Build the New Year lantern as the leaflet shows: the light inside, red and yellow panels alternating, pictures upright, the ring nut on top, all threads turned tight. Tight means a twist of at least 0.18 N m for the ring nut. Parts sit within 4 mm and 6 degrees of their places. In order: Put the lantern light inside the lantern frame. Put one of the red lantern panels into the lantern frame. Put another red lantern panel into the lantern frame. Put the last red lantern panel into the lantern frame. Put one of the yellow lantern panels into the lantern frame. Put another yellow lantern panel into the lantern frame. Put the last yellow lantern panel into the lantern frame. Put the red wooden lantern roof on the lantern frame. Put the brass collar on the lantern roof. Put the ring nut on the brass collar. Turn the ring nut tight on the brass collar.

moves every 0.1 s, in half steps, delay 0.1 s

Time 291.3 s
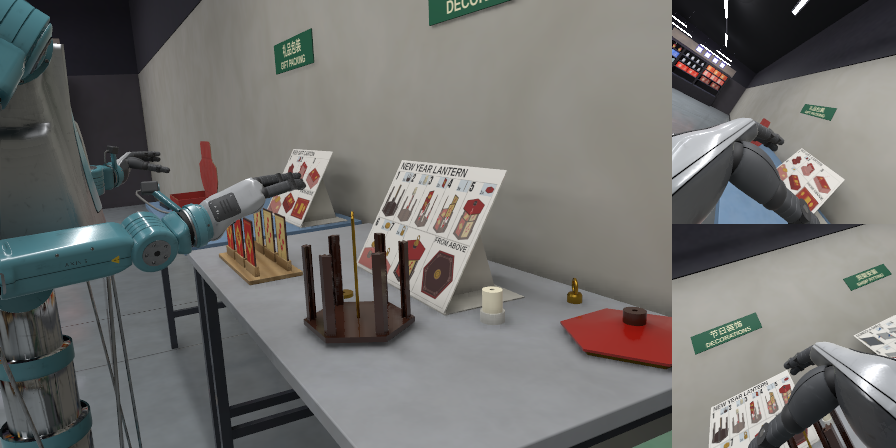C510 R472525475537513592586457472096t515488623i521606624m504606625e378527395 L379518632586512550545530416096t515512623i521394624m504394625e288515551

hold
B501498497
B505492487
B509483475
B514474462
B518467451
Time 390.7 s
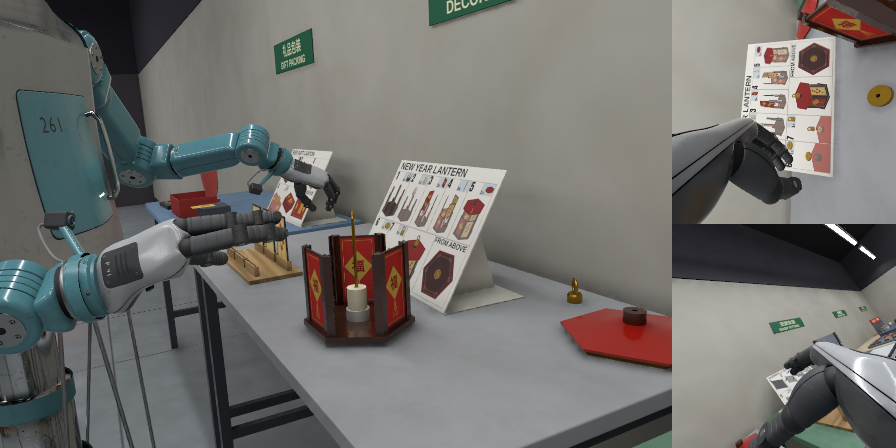C510 R476525387576513563562457434096t515488623i521606624m504606625e354526362 L490545567514580559401509511022t515471624i521435625m504435625e389512558

L453502559498460500500
L449502559498460500500
L443502557498460500500
L437502557498460500500
L433504555498464500500
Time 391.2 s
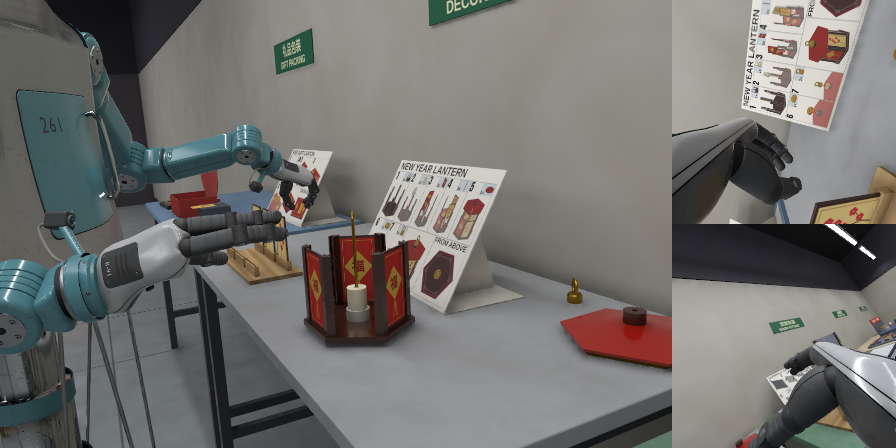C510 R476525387576513563562457434096t515488623i521606624m504606625e354526362 L476546583493581558404509475022t515471624i521435625m504435625e384514556

L441508543500474502500
L455510529500486502500
L474508514
L492504504500498500500
L500500500
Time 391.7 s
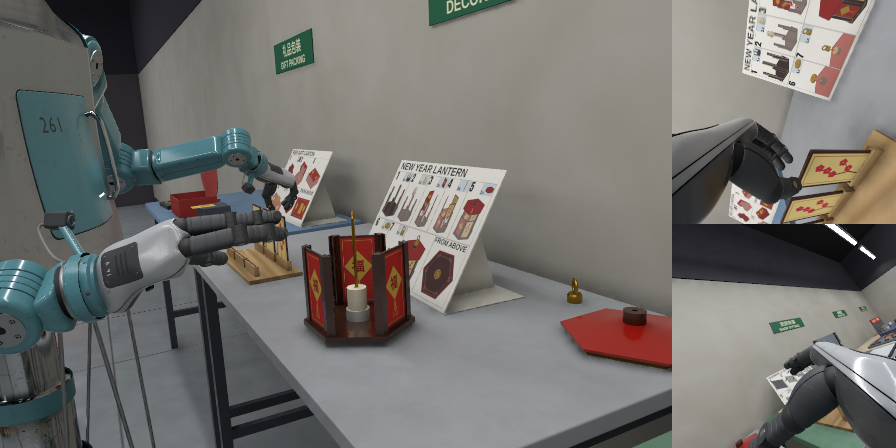C510 R476525387576513563562457434096t515488623i521606624m504606625e354526362 L464548591483582555409508460022t515471624i521435625m504435625e377514555

hold
hold
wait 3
L500518500t500498500i500502500m500502500
L500534500t500497500m500501500
L500542500t500498500i500502500m500502500
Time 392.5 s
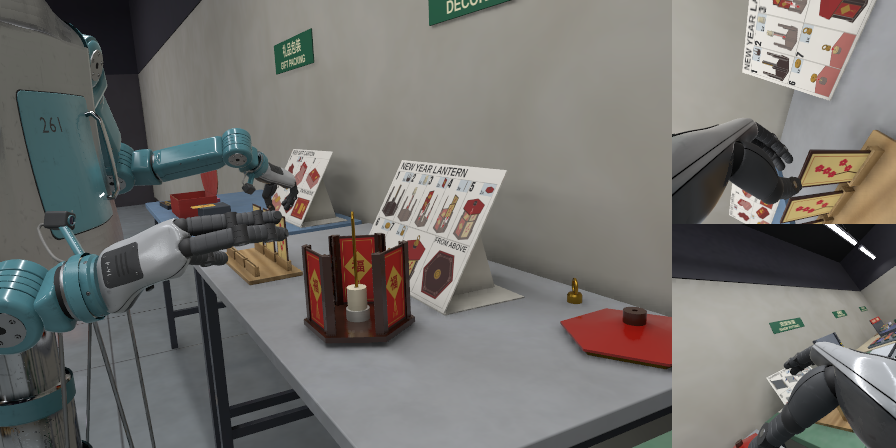C510 R476525387576513563562457434096t515488623i521606624m504606625e354526362 L464549591483582555409509459021t515471624i521435625m504435625e377515554

L500538500i500502500
L500524498t500498499i500503499
Lt499500500i500501500
Lt500498500i500502500m500501500
Lt500500501m500502500
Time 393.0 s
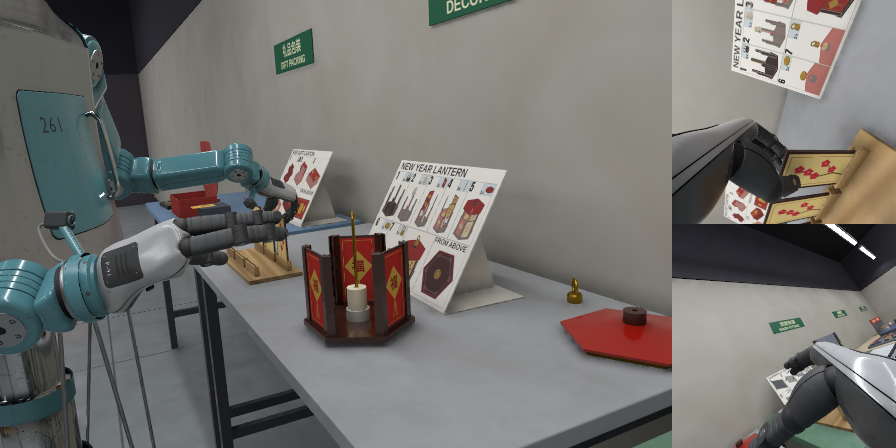C510 R476525387576513563562457434096t515488623i521606624m504606625e354526362 L464556591483582555409509459016t515468624i521439625m504437625e377517552

Lt500496500i500505500m500505500
Lt500496500i500505500
Lt500495500i500505500m500505500
Lt500496500i500505500m500505500
Lt500496500i500505500m500505500
Lt500496500i500505500m500505500
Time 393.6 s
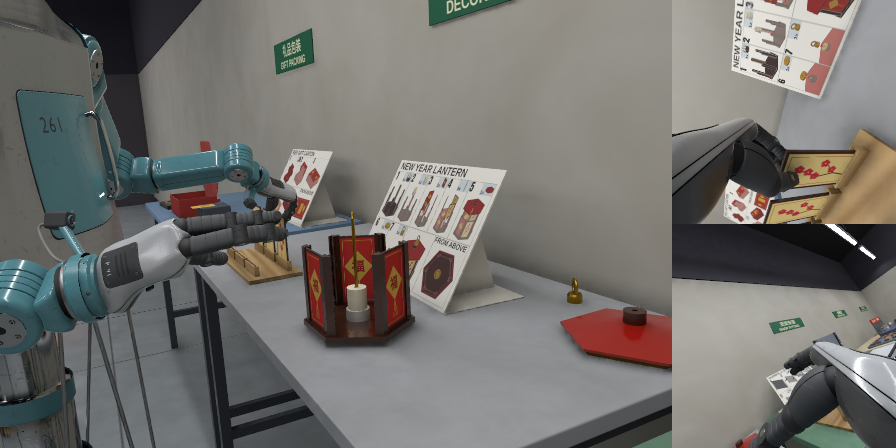C510 R476525387576513563562457434096t515488623i521606624m504606625e354526362 L464556591483582555409509459004t515463624i521445626m504443625e377517552

Lt500499499i500502499m500500499
L500498502t500497498i500502498m500500499
L500484502
L500470500t501495499i500502499m501502500
L500462498
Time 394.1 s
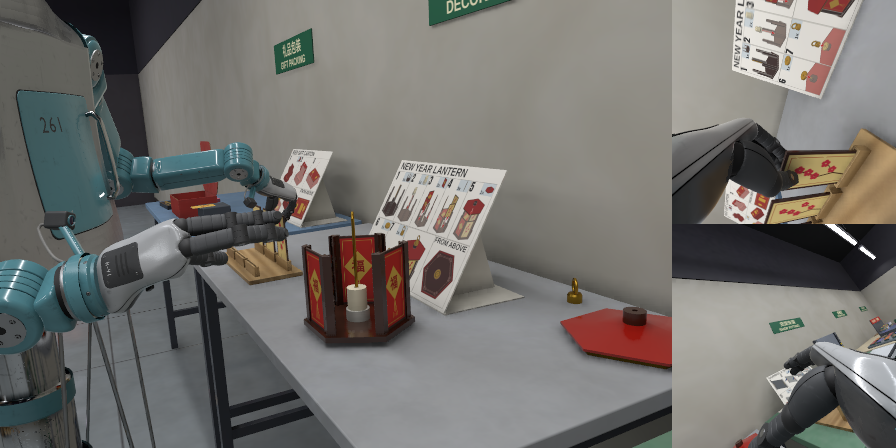C510 R476525387576513563562457434096t515488623i521606624m504606625e354526362 L464555591483582555409509459002t515463624i521447625m504445625e377517552

L500462500
L500474500
hold
hold
hold
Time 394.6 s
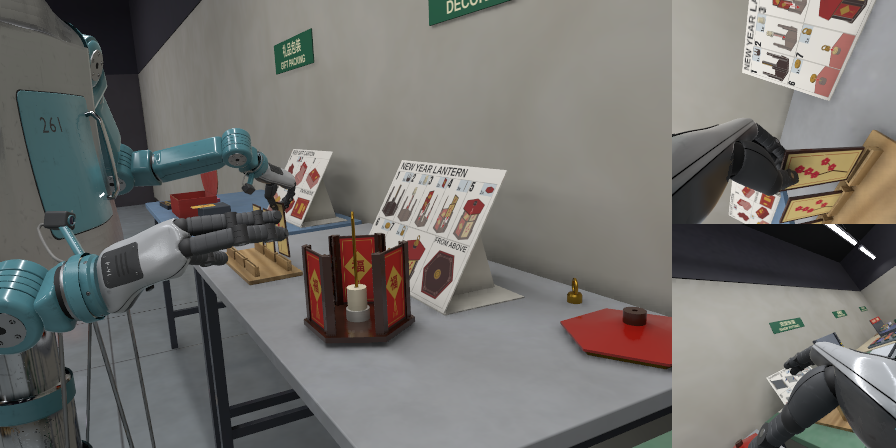C510 R476525387576513563562457434096t515488623i521606624m504606625e354526362 L464548591483582555409509459001t516462624i521446625m505446626e377515554

L516490496
L536478487502502500500
L564468475
L583466462500504500500
L595464452500504500500
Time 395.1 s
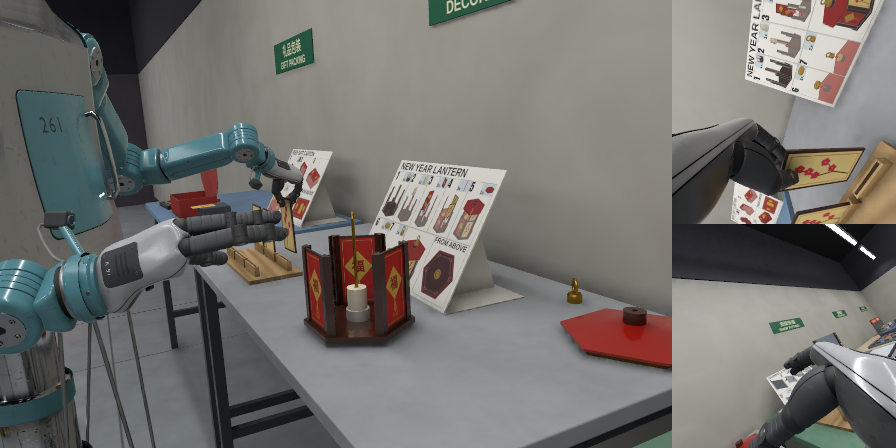C510 R476525387576513563562457434096t515488623i521606624m504606625e354527362 L471544588484581556409509460001t516462624i521446625m505446626e384515555

L595464446500506500500
L593462440502506500500
L589464436
L587462430500504502500
L583462426500504502500
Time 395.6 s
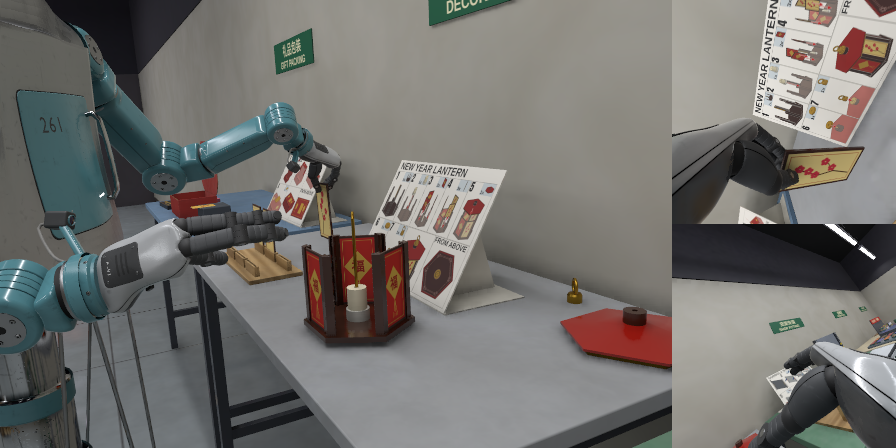C510 R476525387576513563562457434096t515488623i521606624m504606625e354527362 L495535574485581557407509464001t516462624i521446625m505446626e410516548

L577462421
L570462417502502500500
L562462411
L556464407
L550466403
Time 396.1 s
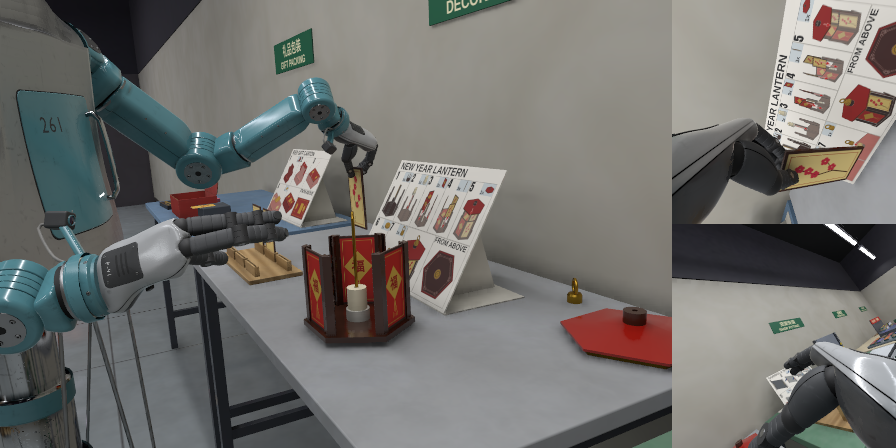C510 R476525387576513563562457434096t515488623i521606624m504606625e354527362 L514525553485580558406508466001t516462624i521446625m505446626e433512534

L546466399500500502500
L538470395502498502500
L530472391e547466431
L522478390500498500500
L516482390500496502500
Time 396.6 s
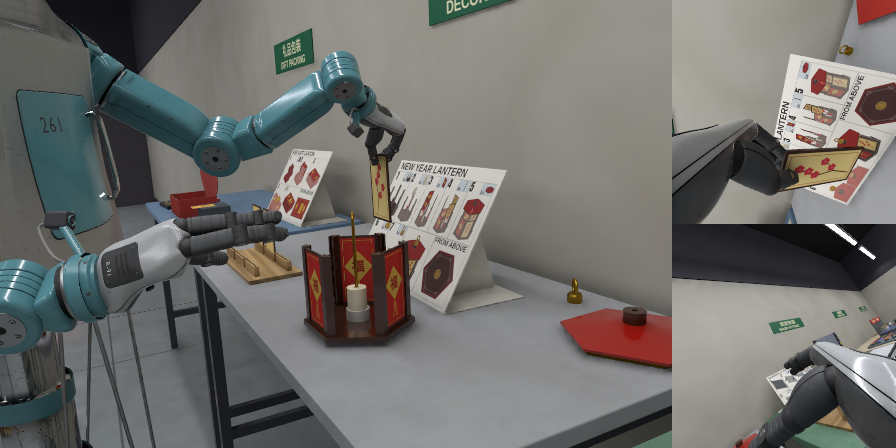C510 R476525387576513563562457434096t515488623i521606624m504606625e354526362 L525516523484579559407507465001t516462624i521446625m505446626e449503512

L508492388
L502498392500498502500
L496512418500498500500e509484452
L495520450e504492480
L498518478e502498494
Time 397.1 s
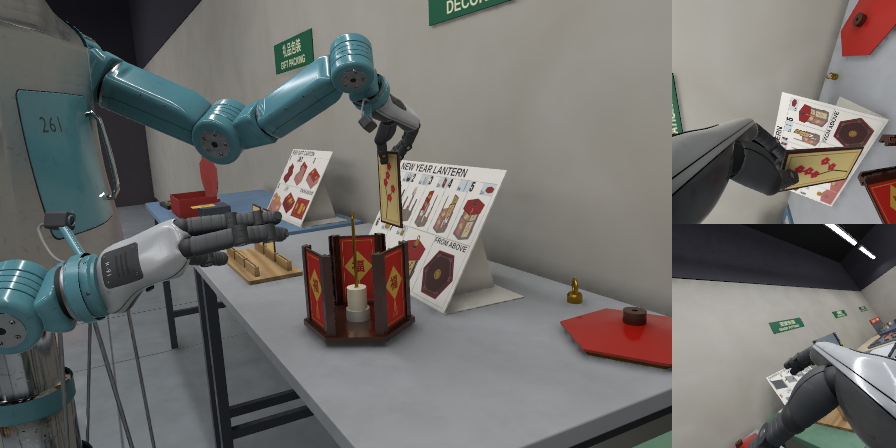C510 R476525387576513563562458434096t515488623i521606624m504606625e354526362 L526515499481579559408506462001t516462624i521446625m505446626e453498497

hold
hold
hold
hold
hold
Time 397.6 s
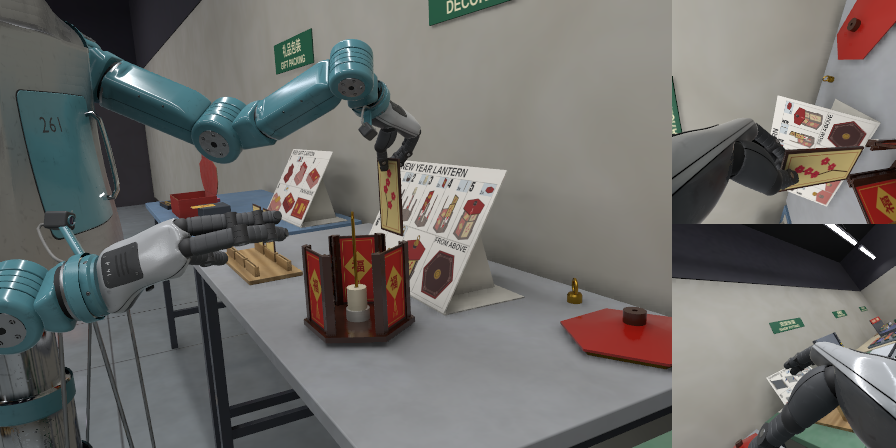C510 R476525387576513563562457434096t515488623i521606624m504606625e354526362 L526517496481579559408506462001t516462624i521446625m505446626e453497496

hold
hold
L498504500498500502500
L498508500496502502500
L500508500
L500506500498500500500
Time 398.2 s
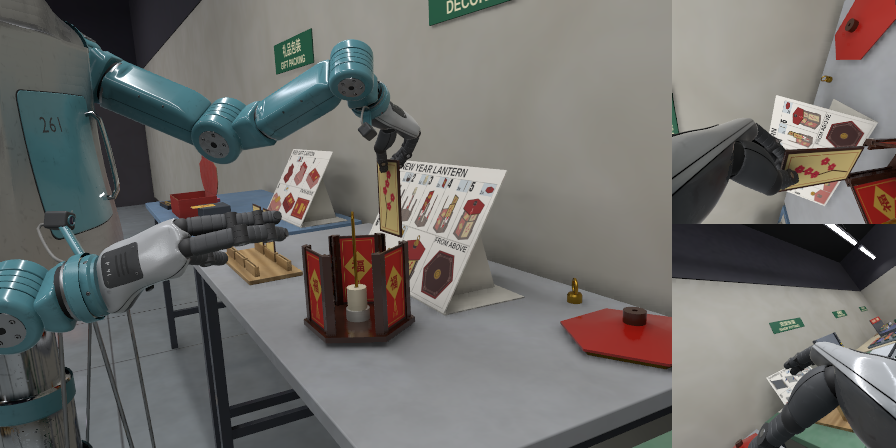C510 R476525387576513563562457434096t515488623i521606624m504606625e354526362 L525518496481580557407505462001t516462624i521446625m505446626e453498497

L500506500
L500508500
L500508500
L500510500
hold
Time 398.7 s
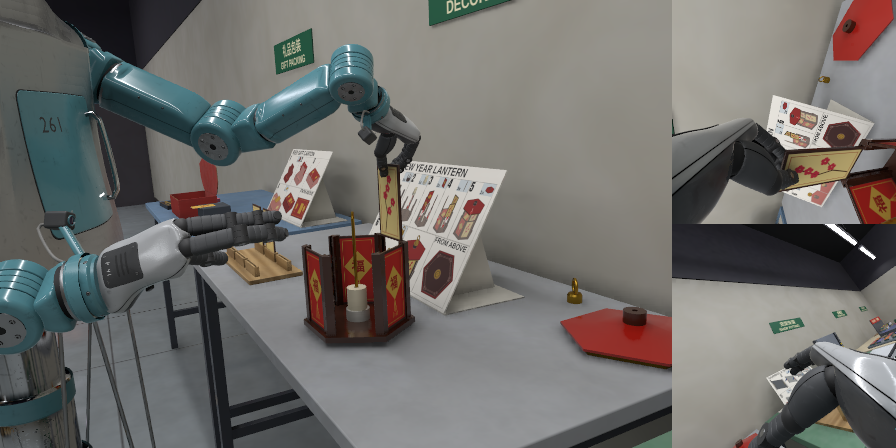C510 R476525387576513563562457434096t515488623i521606624m504606625e354526362 L525520496481580557407504462001t516462624i521446625m505446626e452499497

hold
hold
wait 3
L500516500
L500534500
L500554500
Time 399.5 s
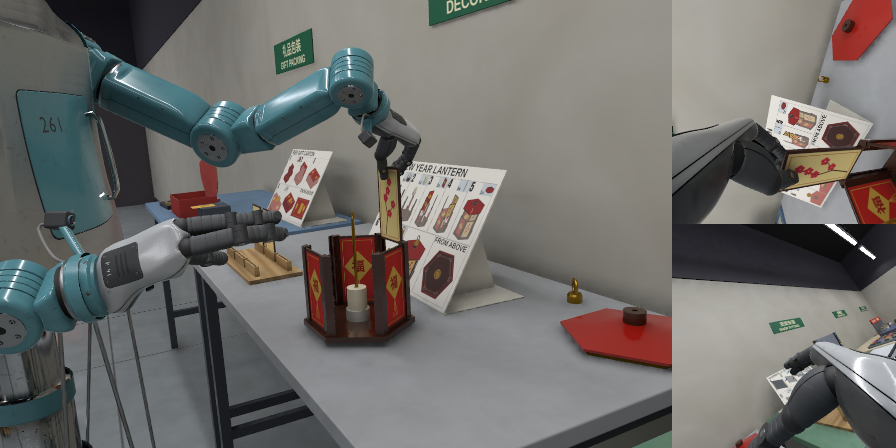C510 R476525387576513563562457434096t515488623i521606624m504606625e354526362 L525522496481580557407504462001t516462624i521446625m505446626e452499497

L500564500
L500570500
L500572500e492512504
L500572500e494508504
L500570502e496506500
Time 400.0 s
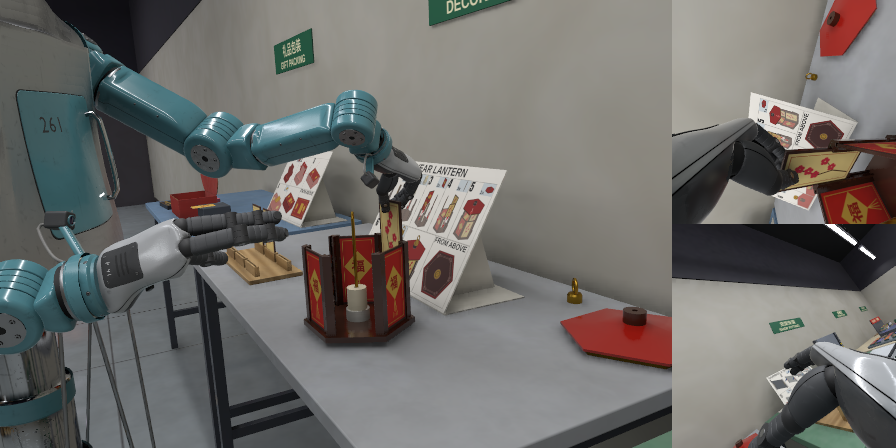C510 R476525387576513563562457434096t515488623i521606624m504606625e354526362 L525538496480580557407504462001t516462624i521446625m505446626e449504496

L500562498e498502496
L500550498500502500500e502498498
L500538500e502496498
L500526502t501498499e502496498
L500512500t500499500i500501500m500501500
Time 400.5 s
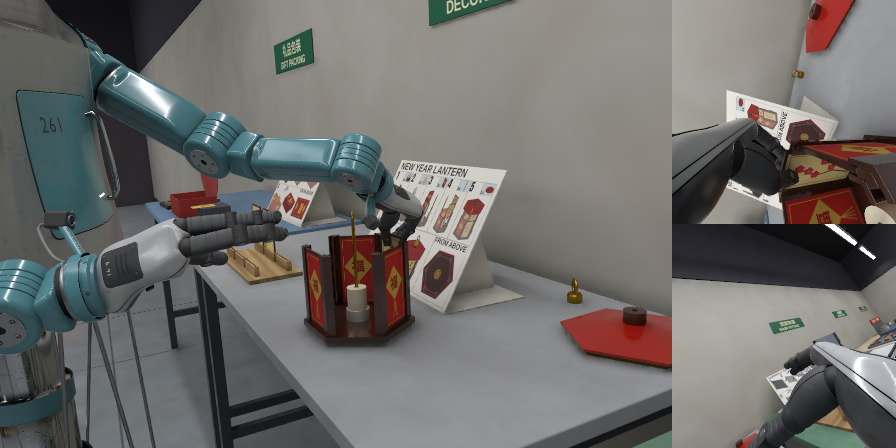C510 R476525387576513563562457434096t515488623i521606624m504606625e354526362 L525554496481580557407504463001t516462624i521446625m505446626e449503495

L500504500t500501500i500499500m500499500
Lt500501500i500498500m500498500
Lt500502500i500498500m500497500
Lt500503500i500497500m500497500
Lt500506500i500493500m500493500
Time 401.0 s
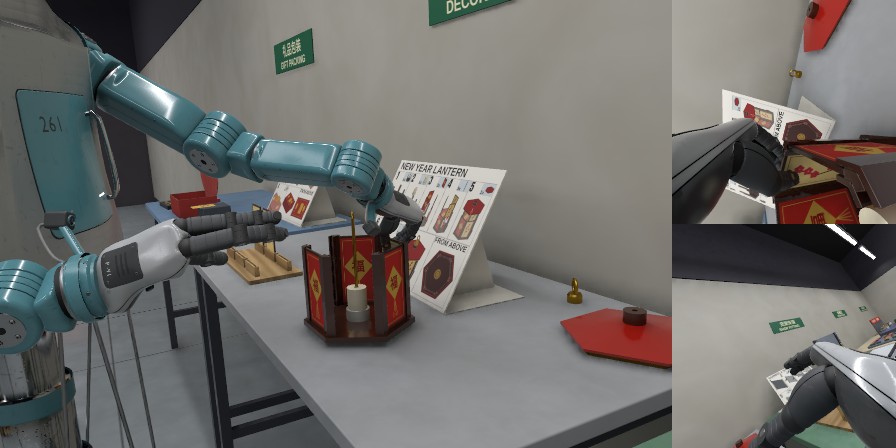C510 R476525387576513563562457434096t515488623i521606624m504606625e354526362 L525555496481580557407504463004t516464624i521445626m505444626e449504495

Lt500506500i500492500m500492500
hold
hold
hold
hold
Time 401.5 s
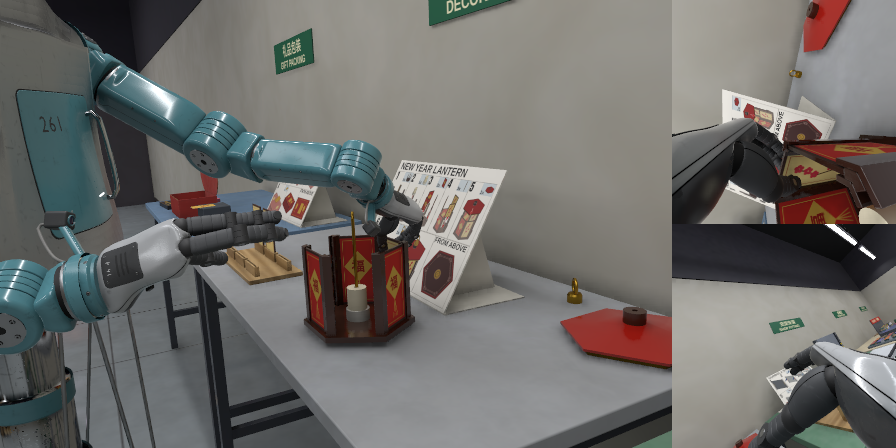C510 R476525387576513563562457434096t515488623i521606624m504606625e354526362 L525555496481580557407504463020t516470624i521436626m505435626e449504495

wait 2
L500480500
L498458502t500501500i500499500
L488438522498500500500
L477430544494504500500
L463434569488508502500
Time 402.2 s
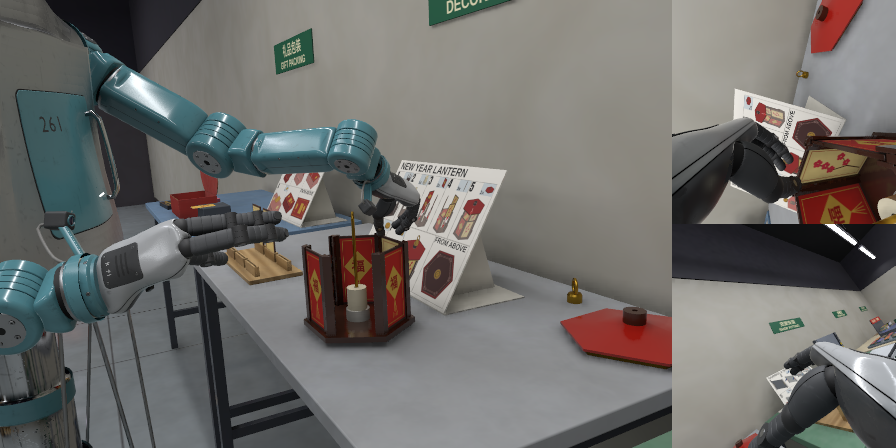C510 R476525387576513563562458434096t515488623i521606624m504606625e354526362 L524545499482581556407504464021t516471624i522435626m505435626e449504500

L452442585482512504500
L448450593482514504500
L446454595482514504500e450504611
L446460595482512504500e446496603
L446464595484510504500e442492595
